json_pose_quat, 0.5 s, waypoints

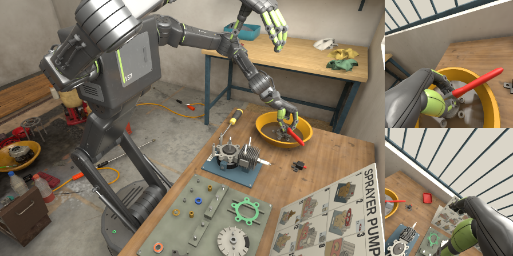R 497 6 1284, 0 0 -100, 100 0 0, 96, tips 15 -12 123, 21 106 124, 4 106 125, -13 107 122, -28 104 102. L 597 272 874, 21 -18 -96, -78 -62 -5, 7, tips 16 -39 124, 25 -61 124, 8 -61 124, -11 -43 56, -22 -42 51. Base. Camera 662 -599 1476, -40 69 -60, 87 49 -2
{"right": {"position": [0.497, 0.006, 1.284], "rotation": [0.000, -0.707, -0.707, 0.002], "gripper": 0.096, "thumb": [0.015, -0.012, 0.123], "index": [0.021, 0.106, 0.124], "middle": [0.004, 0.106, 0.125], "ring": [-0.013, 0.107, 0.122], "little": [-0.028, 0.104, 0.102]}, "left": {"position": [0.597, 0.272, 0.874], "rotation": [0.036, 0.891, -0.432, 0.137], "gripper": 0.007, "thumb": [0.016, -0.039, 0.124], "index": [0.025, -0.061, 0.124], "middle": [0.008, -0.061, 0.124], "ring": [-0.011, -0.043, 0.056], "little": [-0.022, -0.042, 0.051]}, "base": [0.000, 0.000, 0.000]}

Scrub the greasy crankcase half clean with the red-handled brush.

{"left": {"position": [0.598, 0.272, 0.871], "gripper": 0.000, "thumb": [0.019, -0.075, 0.104], "index": [0.020, -0.041, 0.116], "middle": [0.005, -0.046, 0.117], "little": [-0.021, -0.042, 0.051]}}
